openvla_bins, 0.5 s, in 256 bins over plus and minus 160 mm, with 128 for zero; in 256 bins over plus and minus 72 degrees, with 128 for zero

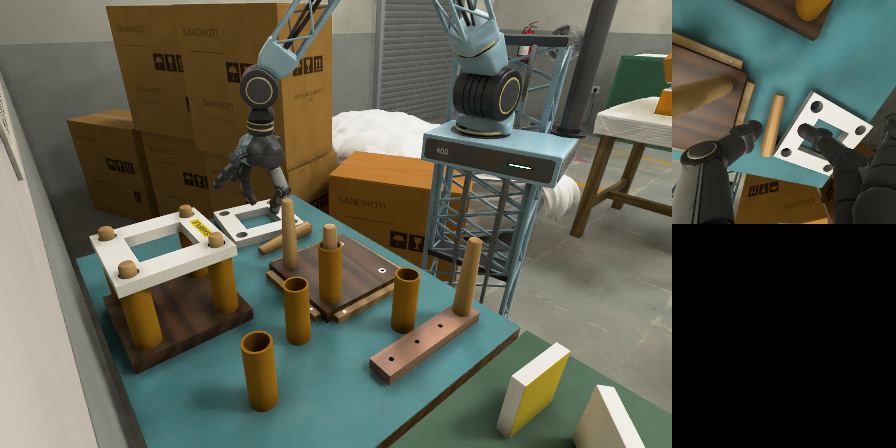R -187 -59 988, -8 85 51, -84 -34 43, 47, tips 0 -41 176, 30 125 157, 0 29 178, -30 125 157. Base. Camera 1453, 0 -88 -47

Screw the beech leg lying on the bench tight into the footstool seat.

127 178 154 129 142 138 63 128 131 128 128 128 129 128 129 128 128 129 128 128 128 128
